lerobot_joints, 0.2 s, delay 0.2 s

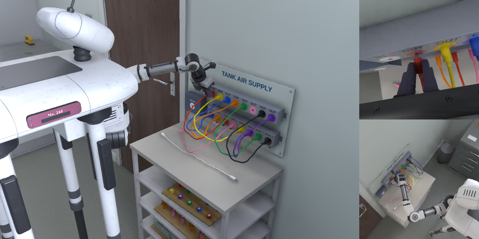R joints -61 99 76 100 -81 -77 -41, 846 91 270, 53 0 -85, 0 -100 -1, 13. Torso joints 653. Base. Camera -256 -932 924, 59 66 -47, 75 -66 0
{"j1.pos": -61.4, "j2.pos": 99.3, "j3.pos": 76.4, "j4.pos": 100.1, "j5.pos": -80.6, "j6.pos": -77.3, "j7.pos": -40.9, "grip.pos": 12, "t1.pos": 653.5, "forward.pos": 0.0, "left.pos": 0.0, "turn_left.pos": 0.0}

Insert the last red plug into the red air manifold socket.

{"j1.pos": -59.5, "j2.pos": 99.3, "j3.pos": 77.6, "j4.pos": 97.0, "j5.pos": -79.6, "j6.pos": -75.1, "j7.pos": -40.1, "grip.pos": 0, "t1.pos": 653.5, "forward.pos": -0.3, "left.pos": 0.0, "turn_left.pos": 0.0}
